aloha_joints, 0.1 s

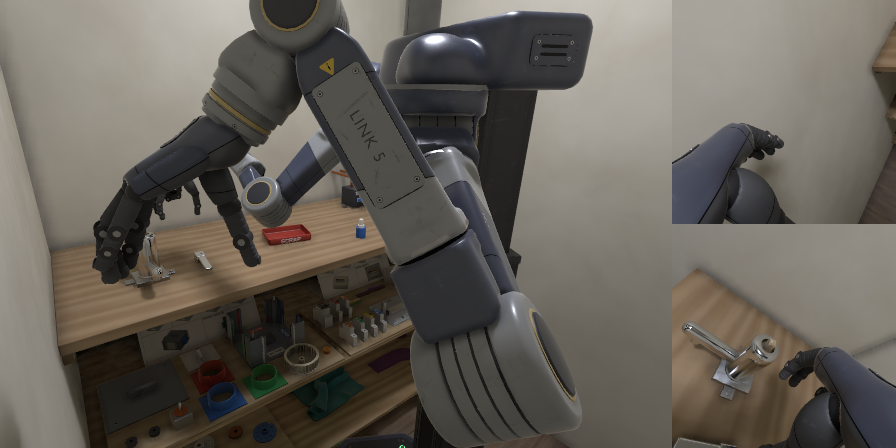R joints -12 54 58 86 -14 -95 -67, 562 -343 163, 3 -8 -100, 95 31 0, 74, tips 15 3 124, 24 91 125, 7 91 125, -10 41 63, -22 39 57. L joints -101 -67 141 125 74 -112 23, 361 337 326, 0 0 -100, -100 0 0, 96, tips 15 12 123, 21 -106 124, 4 -106 125, -13 -107 122, -28 -104 102. Torso joints 656. Base. Camera 263 684 480, -12 -94 -33, -99 12 1
[-1.761, -1.161, 2.460, 2.178, 1.293, -1.954, 0.402, 1.00, 0.015, 0.012, 0.123, 0.021, -0.106, 0.124, 0.004, -0.106, 0.125, -0.013, -0.107, 0.122, -0.028, -0.104, 0.102, -0.203, 0.949, 1.019, 1.507, -0.247, -1.666, -1.163, 0.77, 0.015, 0.003, 0.124, 0.024, 0.091, 0.125, 0.007, 0.091, 0.125, -0.010, 0.041, 0.063, -0.022, 0.039, 0.057, 0.656, 0.000, 0.000, 0.000]

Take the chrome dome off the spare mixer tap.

[-1.761, -1.161, 2.461, 2.178, 1.294, -1.954, 0.402, 1.00, 0.015, 0.012, 0.123, 0.021, -0.106, 0.124, 0.004, -0.106, 0.125, -0.013, -0.107, 0.122, -0.028, -0.104, 0.102, -0.258, 0.999, 0.993, 1.396, -0.320, -1.557, -0.969, 0.78, 0.015, 0.002, 0.124, 0.024, 0.092, 0.125, 0.007, 0.092, 0.125, -0.010, 0.041, 0.064, -0.021, 0.039, 0.058, 0.656, 0.000, 0.000, 0.000]
